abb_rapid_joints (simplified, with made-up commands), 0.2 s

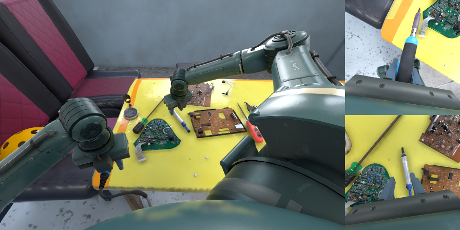R joints 95 68 -121 97 71 -56 50, 480 -429 675, 25 -15 -96, -22 -97 10, 41. L joints 64 2 -73 102 61 -108 65, 357 -74 762, 9 -3 -100, -43 -90 -1, 27. Torso joints 234. Base. Head -42 44. Camera 90 -55 1166, 53 -48 -70, -67 -74 0
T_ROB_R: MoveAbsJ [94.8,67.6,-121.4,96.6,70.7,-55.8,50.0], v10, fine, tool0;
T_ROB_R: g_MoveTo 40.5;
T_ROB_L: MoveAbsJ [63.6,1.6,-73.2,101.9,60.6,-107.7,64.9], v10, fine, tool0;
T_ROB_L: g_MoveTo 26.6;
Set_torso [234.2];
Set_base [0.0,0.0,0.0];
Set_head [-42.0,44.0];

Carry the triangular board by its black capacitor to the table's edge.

T_ROB_R: MoveAbsJ [94.9,67.9,-120.6,100.6,75.7,-58.3,42.2], v300, fine, tool0;
T_ROB_L: MoveAbsJ [63.6,1.6,-73.1,102.0,60.7,-107.7,64.9], v10, fine, tool0;
T_ROB_L: g_MoveTo 0.3;
Set_base [-0.2,-0.2,0.0];
